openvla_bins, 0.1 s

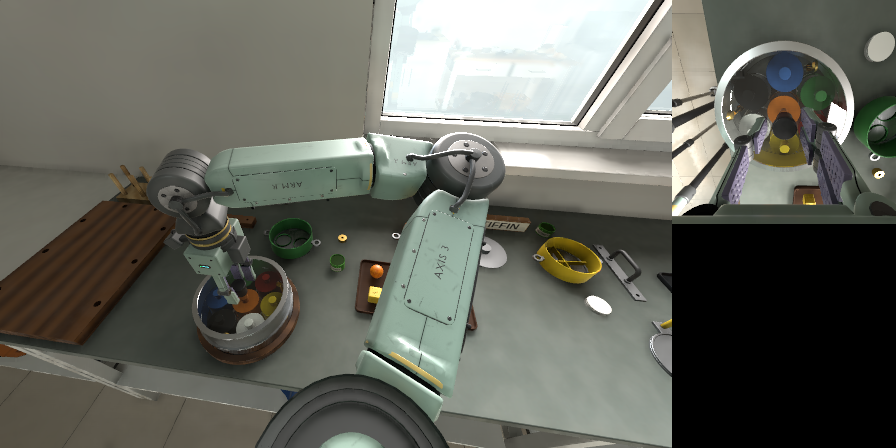R -196 121 497, 0 71 71, 13 -70 70, 43. Base. Camera 552, 0 -71 -70

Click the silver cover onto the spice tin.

127 121 112 128 128 128 148 128 128 128
